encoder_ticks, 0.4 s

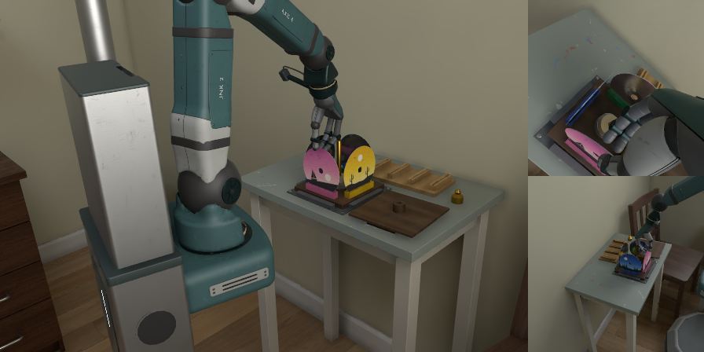R joints -24 0 123 40 10, 411 180 142, -34 -4 -94, 91 25 -34, 12, tips 16 35 123, 24 62 125, 6 61 124. Torso joints 475. Base. Camera -214 -798 565, 40 83 -39, 89 -46 -6
1774,2047,3450,2500,2165,12,16,35,123,24,62,125,6,61,124,475,0,0,2048

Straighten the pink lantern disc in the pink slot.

1773,2092,3411,2551,2165,16,16,31,124,24,62,125,6,63,126,475,0,0,2048
